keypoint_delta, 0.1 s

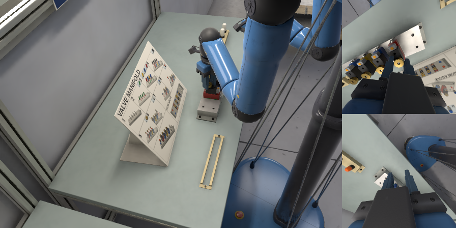R 288 813 1134, 0 100 0, 64 0 -77, 33. L 86 843 939, 0 100 0, -82 0 -57, 30. Base. Camera 953, -6 73 68, 100 9 0

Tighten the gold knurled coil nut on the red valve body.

R500500500499500501500500501 L500500500492500495508499506 B500500500
